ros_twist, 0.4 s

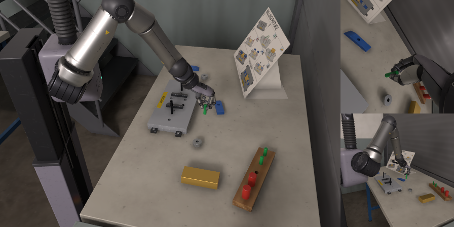R 505 -31 999, 1 0 -100, 100 -9 1, 3, tips 13 32 104, 19 47 105, 5 48 105, -8 36 47. Base. Camera 386 -980 1700, -1 79 -61, 100 -2 -4

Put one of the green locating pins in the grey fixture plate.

twist: {linear: {x: -0.117, y: 0.198, z: -0.018}, angular: {x: 0.00, y: 0.00, z: 0.00}}
gripper: {position: 0.000}
thumb: {thumb_x: 0.000, thumb_y: 0.000, thumb_z: 0.000}
index: {index_x: 0.000, index_y: 0.000, index_z: 0.000}
middle: {middle_x: 0.000, middle_y: 0.000, middle_z: 0.000}
ring: {ring_x: 0.000, ring_y: 0.000, ring_z: 0.000}
cmd_vel: {linear: {x: 0.000, y: 0.000}, angular: {z: 0.000}}
